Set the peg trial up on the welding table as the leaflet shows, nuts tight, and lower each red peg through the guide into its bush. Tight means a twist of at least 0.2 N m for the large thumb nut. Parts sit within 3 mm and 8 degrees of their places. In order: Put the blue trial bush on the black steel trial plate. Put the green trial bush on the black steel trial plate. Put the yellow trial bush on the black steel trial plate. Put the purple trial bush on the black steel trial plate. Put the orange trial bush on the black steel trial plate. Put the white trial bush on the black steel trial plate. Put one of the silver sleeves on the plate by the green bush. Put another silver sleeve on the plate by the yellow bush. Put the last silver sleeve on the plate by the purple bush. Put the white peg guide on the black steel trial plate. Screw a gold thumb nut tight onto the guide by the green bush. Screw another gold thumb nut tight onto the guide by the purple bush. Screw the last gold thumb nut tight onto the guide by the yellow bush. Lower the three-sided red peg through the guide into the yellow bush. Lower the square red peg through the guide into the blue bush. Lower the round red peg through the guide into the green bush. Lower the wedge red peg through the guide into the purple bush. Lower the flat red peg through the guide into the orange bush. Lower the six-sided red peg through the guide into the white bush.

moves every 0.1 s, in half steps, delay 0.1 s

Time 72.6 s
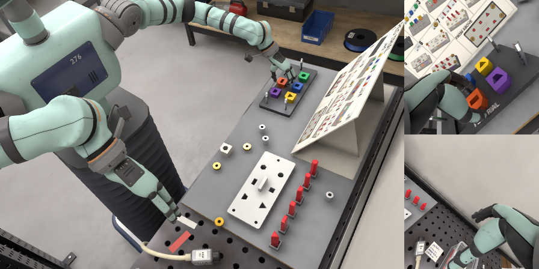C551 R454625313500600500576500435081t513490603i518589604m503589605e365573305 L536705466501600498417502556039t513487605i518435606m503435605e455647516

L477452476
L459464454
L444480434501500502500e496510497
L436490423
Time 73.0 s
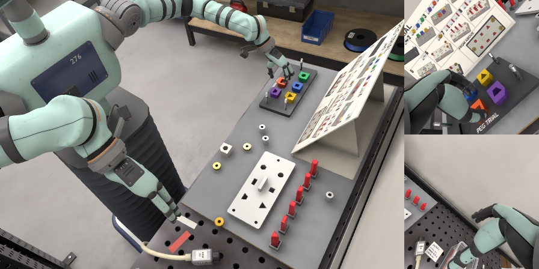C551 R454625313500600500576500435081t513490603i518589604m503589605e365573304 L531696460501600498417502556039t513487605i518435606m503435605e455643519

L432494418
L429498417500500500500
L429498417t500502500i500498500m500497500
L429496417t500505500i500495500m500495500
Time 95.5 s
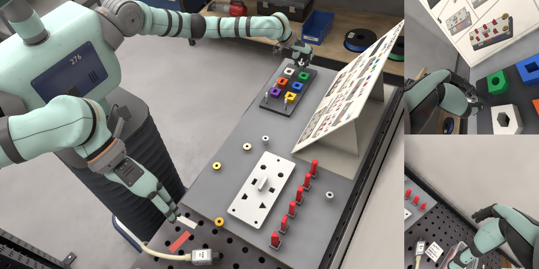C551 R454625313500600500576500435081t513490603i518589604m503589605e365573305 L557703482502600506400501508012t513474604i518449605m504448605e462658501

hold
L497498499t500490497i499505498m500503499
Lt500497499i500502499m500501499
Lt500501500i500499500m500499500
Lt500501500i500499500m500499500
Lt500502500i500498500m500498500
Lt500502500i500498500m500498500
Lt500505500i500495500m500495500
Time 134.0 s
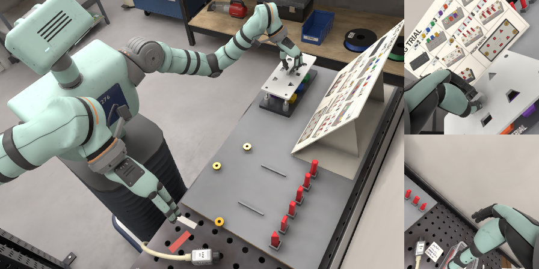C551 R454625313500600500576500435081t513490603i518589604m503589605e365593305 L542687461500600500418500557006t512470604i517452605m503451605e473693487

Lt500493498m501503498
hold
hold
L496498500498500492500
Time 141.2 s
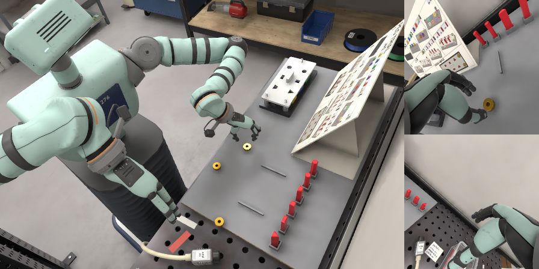C551 R454625313500600500576500435081t513490603i518589604m503589605e365593305 L497698399500600501400500500039t512486605i518435606m504435605e495665469

L499504498
L499512498e498508501
L497520499498500501500e497510504
L497528499e491522505
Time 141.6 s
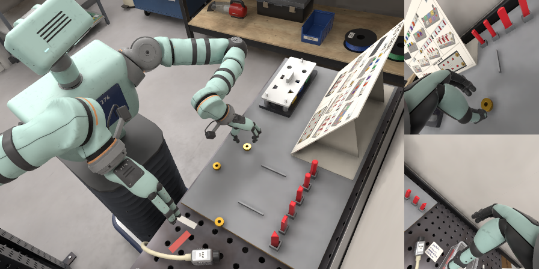C551 R454625313500600500576500435081t513490603i518589604m503589605e365593305 L498701398500600500400500500039t512486605i518435606m504435605e495666469

L499532498e488530504
L498530501t500496500i500504500m500503500e487532502
L496524502i500503500m500501500e490526503
L497512499t501491499i500507499m500503500
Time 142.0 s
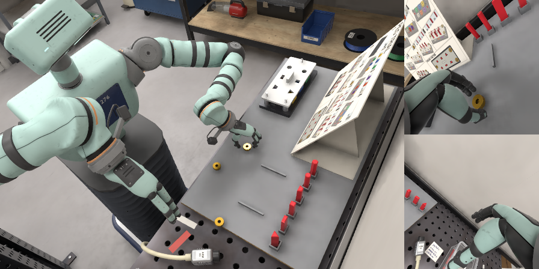C551 R454625313500600500576500435081t513490603i518589604m503589605e365593305 L498708398499600500400499500036t512485605i518436606m504436605e493671470

L497504499t500498500i500503499m500501500
Lt500501500i500500499m500502500
Li500498500
Lt500498500i500502500m500503500
Lt500496500m500505500
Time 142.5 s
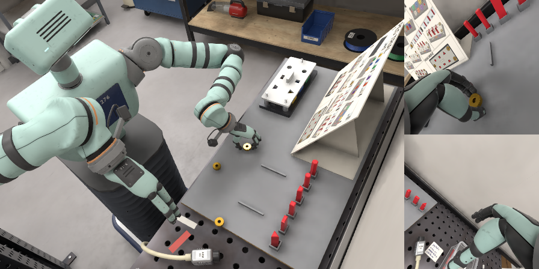C551 R454625313500600500576500435081t513490603i518589604m503589605e365593305 L498710398500600500400500500031t513482604i518439605m504438605e492673471

Lt500495500i500504500
Lt500496500i500504500m500505500
Lt500496500m500505500
Lt500501500i500504500m499500500
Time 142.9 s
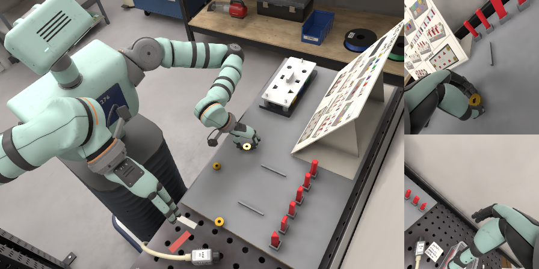C551 R454625313500600500576500435081t513490603i518589604m503589605e365593305 L498710398500600500400500500023t513478604i518443605m504443605e492673471

Lt500497499i500501500m500501499
Lt501491498i500504499m500503499
Lt501484495i500507497m500505498
Lt501486496i500507498
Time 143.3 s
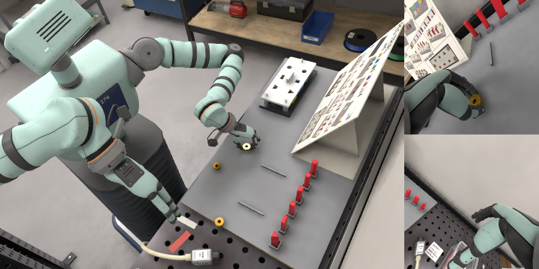C551 R454625313500600500576500435081t513490603i518589604m503589605e365593305 L498710398500600500400500500021t513478604i518445605m504444605e492673471

Li499508498m500506498
L498490501
L498482501
L497472499i500508498
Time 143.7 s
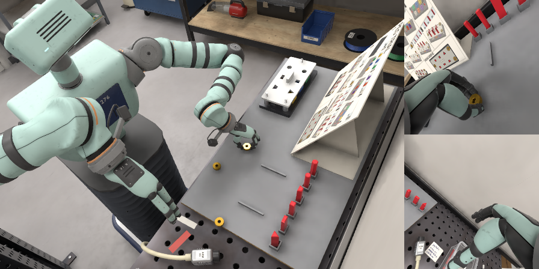C551 R454625313500600500576500435081t513490603i518589604m503589605e365593305 L498709398500600500400500500019t513476604i517445605m503444605e492673471

L497462499
L498458501e515460495
L498462501e516454496
L498476501e510470497
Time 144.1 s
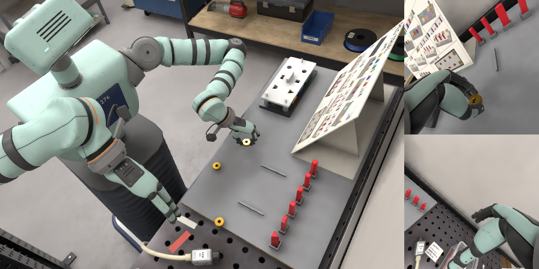C551 R454625313500600500576500435081t513490603i518589604m503589605e365593305 L498702398500600500400500500019t513476604i518445605m503444605e495666470

Le504490498
hold
hold
hold
L496484502
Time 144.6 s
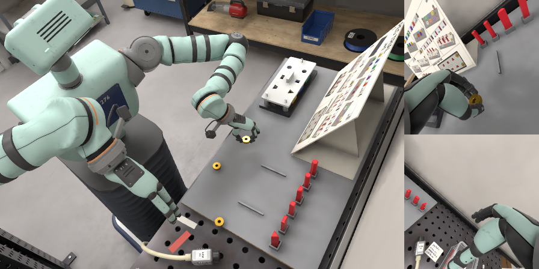C551 R454625313500600500576500435081t513490603i518589604m503589605e365593305 L498700398500600500400500500019t513476604i518445605m503444605e496662470

L496470502e507468496
L497450499e513442498
L497430499e512420492
L498416501t500489497i499507498e507416496
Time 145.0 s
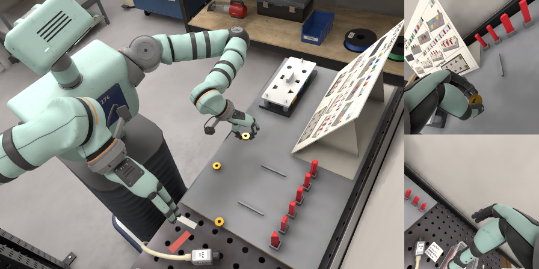C551 R454625313500600500576500435081t513490603i518589604m503589605e365592305 L498694398500600500400500500019t513476604i518445605m503444605e498654469

L498410501t500488497i499508498e501416497
L498414501t500486496i499509497e496420502
L498424501t501485496i500509497m501506498e494436501
L497444499e496458500
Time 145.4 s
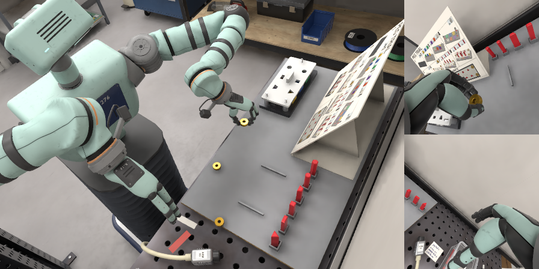C551 R454625313500600500576500435081t513490603i518589604m503589605e365593305 L498676398500600500400500500019t513476604i517446605m503444605e498635469

L498464501e497478499
L498482501e499490498
hold
hold
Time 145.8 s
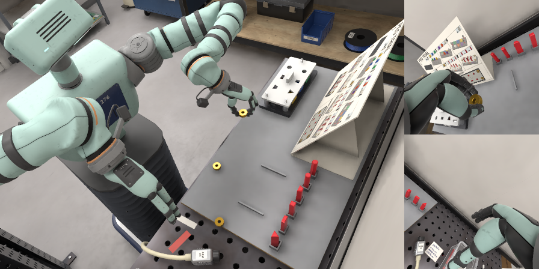C551 R454625313500600500576500435081t513490603i518589604m503589605e365593305 L498668398500600500400500500019t513476604i518446605m504444605e497628470

hold
L497496499500502500500
L494498496500506500500
L486500489500518500500
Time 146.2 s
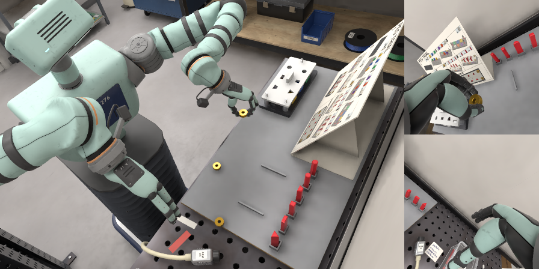C551 R454625313500600500576500435081t513490603i518589604m503589605e365593305 L498668398499600500400499501019t513476604i518446605m504444605e497628470

L477502480500536500500
L468502472500552500500e504526504
L465500466500564500500e503528505
L464496464500570500500e503534505
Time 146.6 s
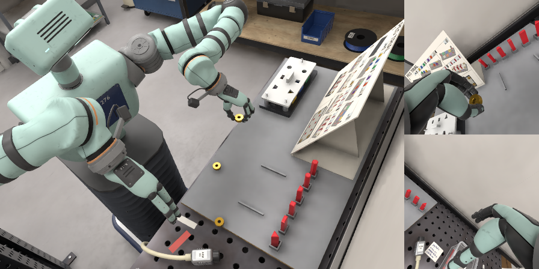C551 R454625313500600500576500435081t513490603i518589604m503589605e365593305 L493669394499600500404499527019t513476604i518446605m504444605e498632470

L467490465498570501500
L472486467498566501500
L480484470498558501500
L486484476497548499500
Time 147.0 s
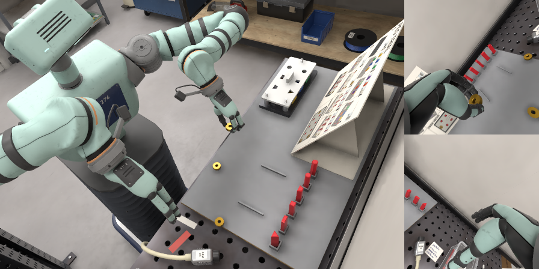C551 R454625313500600500576500435081t513490603i518589604m503589605e365593305 L487667386500600501430499571019t513476604i518446605m504444605e498639470

L488486486497532499500e500512496
L492490493500516500500e501500497
hold
hold
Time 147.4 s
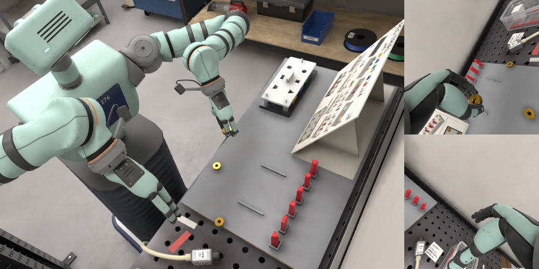C551 R454625313500600500576500435081t513490603i518589604m503589605e365593305 L485665382500600500450500587019t513476604i518446605m504444605e498642470

Lt503485495
hold
L503498505498496501500
L512500519500488500500
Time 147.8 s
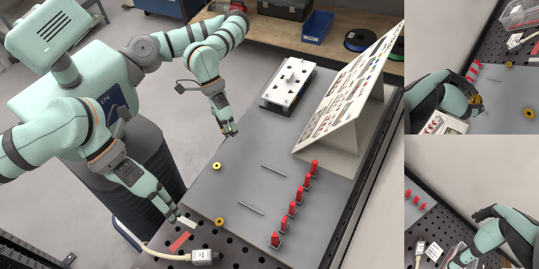C551 R454625313500600500576500435081t513490603i518589604m503589605e365593305 L485665382500600500451500587018t514476604i518446605m504444605e498641470

L523506537500476500500t500490497i499506498m500505498
L539512559500460500500
L551514578500450500500
L556516584500444500500t500488497i500507498
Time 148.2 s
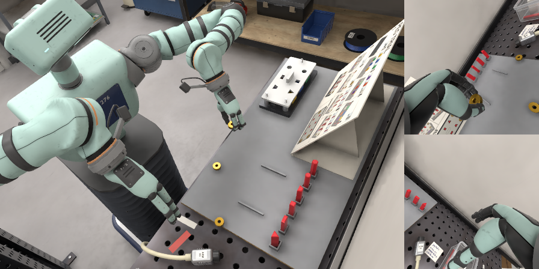C551 R454625313500600500576500435081t513490603i518589604m503589605e365593305 L491667390499600500435500576019t514476604i518445605m504445605e495638479

L560518586502442499500t500486496i500508498
L560518586502442499500t500485495i500509497m500506498
L560518586502440499500
L561518585502440499500
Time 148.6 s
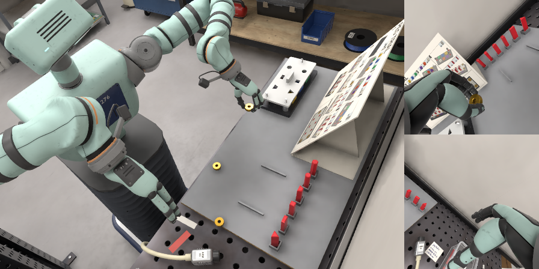C551 R454625313500600500576500435081t513490603i518589604m503589605e365593305 L504672409499600499409500542019t514476604i518446605m504444605e486629494

L561516585502442499500t501485496i499508498
L560516586502442499500
L560518586501440497500
L560518588502440499500
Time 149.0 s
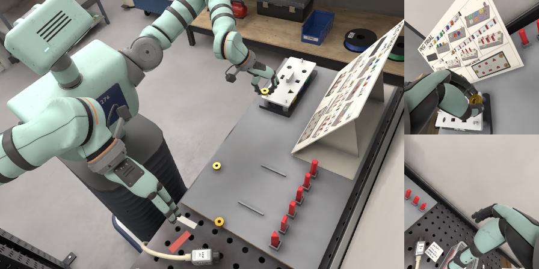C551 R454625313500600500576500435081t513490603i518589604m503589605e365593305 L518676428499600499400499498018t513476604i518445605m503444605e478622501

L560518588502440499500
L560518586502440499500
L560518586502442499500
L560518586500442500500
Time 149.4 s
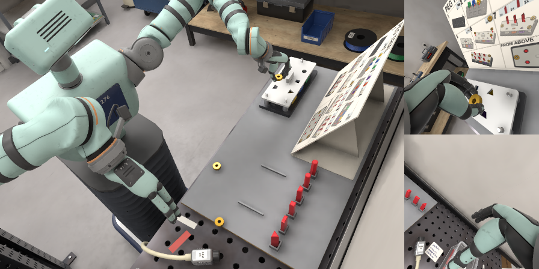C551 R454625313500600500576500435081t513490603i518589604m503589605e365593305 L532681447500600499412499453018t514476604i518445605m503444605e476621502

L560520586500440500500
L560520586502440499500
L558518583502442499500
L554518580502446499500
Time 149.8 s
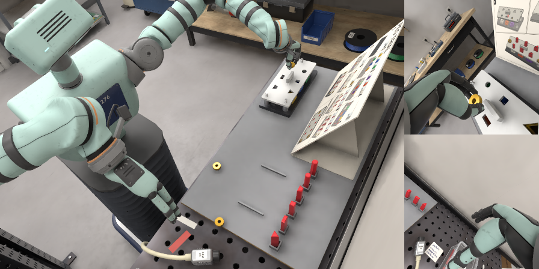C551 R454625313500600500576500435081t513490603i518589604m503589605e365593305 L546686467499600498441498419018t514476604i518445605m503444605e480626501

L546516569502454499500
L531510547502466499500
L515504526502480499500t500486495i500509497
L505500509
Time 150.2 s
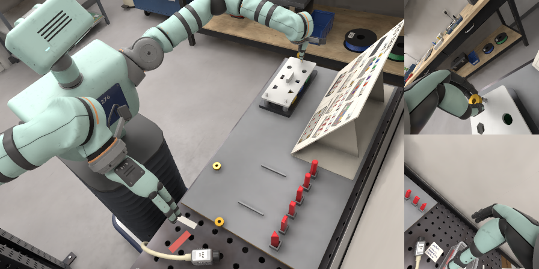C551 R454625313500600500576500435081t513490603i518589604m503589605e365593305 L557690482499600499472498404018t514476604i518445605m503444605e485634497

Lt499488496i500507498
Lt499491498i499505499m500505499
hold
L497498499502500499500
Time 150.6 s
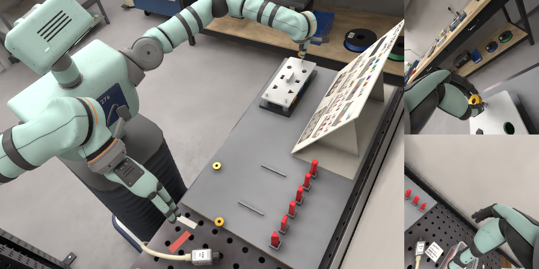C551 R454625313500600500576500435081t513490603i518589604m503589605e365593305 L558690483500600499475499403018t513476604i518446605m503444605e486635496

L501502497503500501500t500490497m501505498
L500504496503500501500
L498506496
L497506499
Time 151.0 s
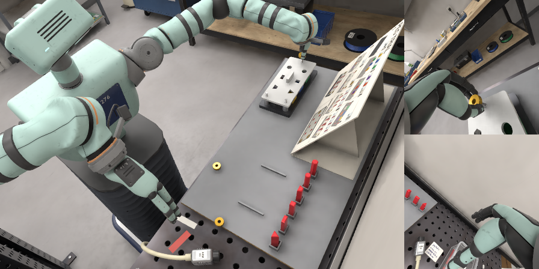C551 R454625313500600500576500435081t513490603i518589604m503589605e365593305 L558691482499600500476500403019t512476604i517446605m503444606e487637495

L496504502
L496504500
L497502499
L497502499
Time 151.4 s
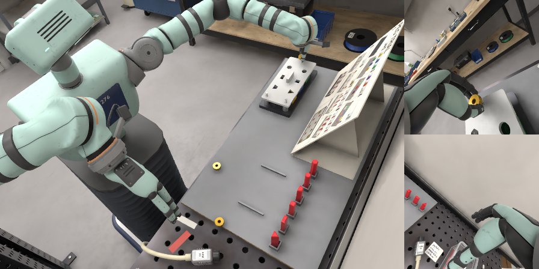C551 R454625313500600500576500435081t513490603i518589604m503589605e365593305 L558693482499600501476501403019t512476604i517446605m504444605e487638495

L497502499
L497502499
hold
hold
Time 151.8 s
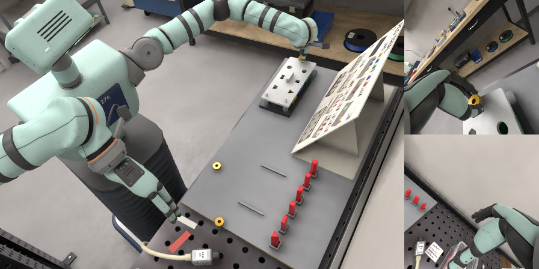C551 R454625313500600500576500435081t513490603i518589604m503589605e365593305 L558695482499600501476501403019t512476604i517446605m504444605e487638495

hold
L496498500
L496502500
L497502499
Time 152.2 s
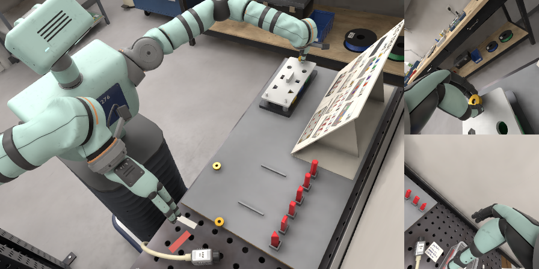C551 R454625313500600500576500435081t513490603i518589604m503589605e365593305 L558695482499600501476501403019t512476604i517446605m504444605e487638495

L497500499
hold
Lt502488497i500507498m500506498
Lt502487497
Lt502485496i500509497m500507497
L497498499500504500500t502486496i499508497
L496498500499526498500
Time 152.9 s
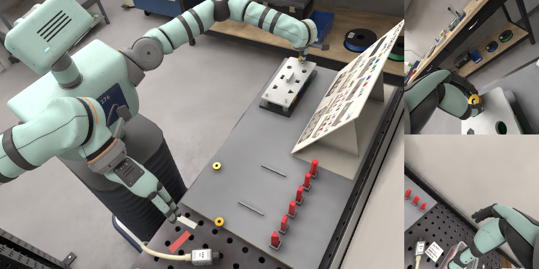C551 R454625313500600500576500435081t513490603i518589604m503589605e365593305 L558696482499600501475501403018t513476604i518446605m503444605e487639495

L493496499499552498500t501487496i499507498
L491496500499574498500
L494496501498590501500
L496496500498596501500t498489497m501505499
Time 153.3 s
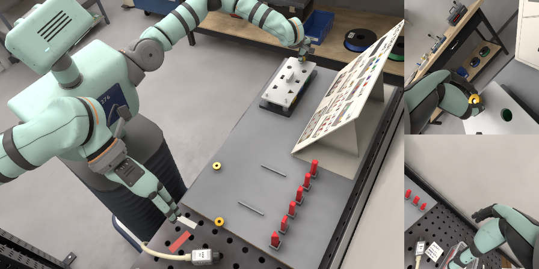C551 R454625313500600500576500435081t513490603i518589604m503589605e365593305 L558696482500600500436500423018t515475604i518446605m503445605e481631501

L494496501500596500500
L494496501500592500500i500507498
L494498501498588501500m500506498
L495496503498578501500
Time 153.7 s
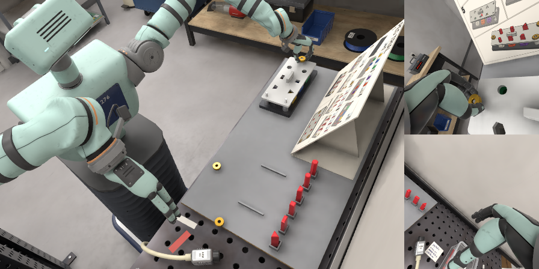C551 R454625313500600500576500435081t513490603i518589604m503589605e365593305 L557696482499600501401499485018t514475604i518446605m503444605e474618503

L497496504499564498500
L499496503499540498500
L499496503499516498500
hold
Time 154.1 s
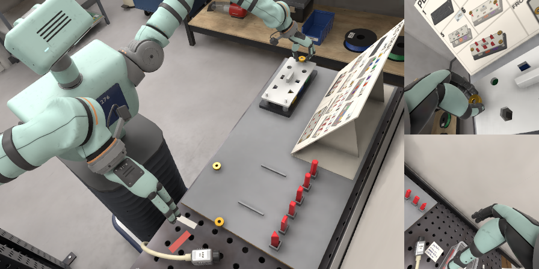C551 R454625313500600500576500435081t513490603i518589604m503589605e365593305 L557696482500600500403500524017t514476604i518447605m503445605e472616504

L499496503
Lt497490497i499505498
Lt499495499i500502499m500502499
L499496503500498500500t500501500i500499500m500499500
hold
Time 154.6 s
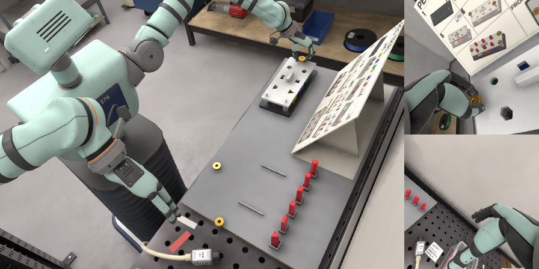C551 R454625313500600500576500435081t513490603i518589604m503589605e365593305 L557696482500600500403500525018t515476604i518446604m503445605e472617504

L499494503500498500500t500501500i500498500m500498500
L505494502t499502500i500498500m500497500
L515496499500502500500t499503500i500496500m500496500
L518496504500496500500t498504499i500495500m500495500
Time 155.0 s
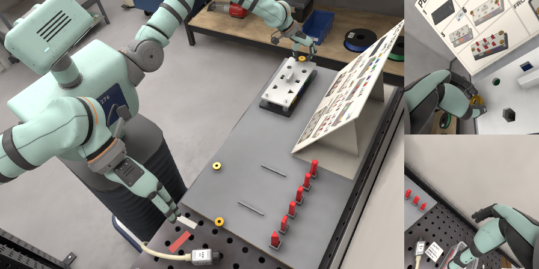C551 R454625313500600500576500435081t513490603i518589604m503589605e365593305 L558696482500600500403500524026t516481605i518444605m503442605e472617504

L516496514499486498500t496501499i500495500
L516498519501480497500t495498499m501498500
L519496515502480499500t494494499i499498501
L520496508500480500500t496490499
